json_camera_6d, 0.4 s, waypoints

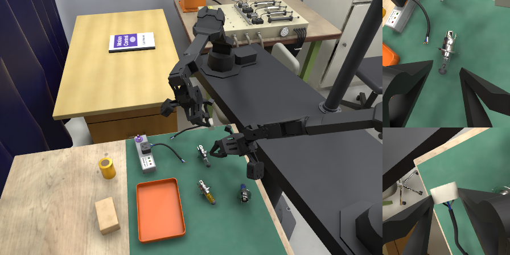R 55 -22 912, 46 60 66, 2 73 -68, 34. L 82 82 843, -60 37 71, 75 -5 66, 38. Camera 716, 0 -70 -71
{"right": {"position": [0.055, -0.022, 0.912], "rotation": [0.886, -0.330, -0.325, 0.023, 0.732, -0.681], "gripper": 0.034}, "left": {"position": [0.082, 0.082, 0.843], "rotation": [-0.278, -0.928, 0.248, 0.747, -0.046, 0.663], "gripper": 0.038}}

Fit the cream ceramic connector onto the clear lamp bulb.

{"right": {"position": [0.043, -0.053, 0.894], "rotation": [0.846, -0.014, -0.533, -0.380, 0.685, -0.622], "gripper": 0.025}, "left": {"position": [0.059, 0.100, 0.871], "rotation": [-0.288, -0.926, 0.245, 0.740, -0.053, 0.671], "gripper": 0.038}}
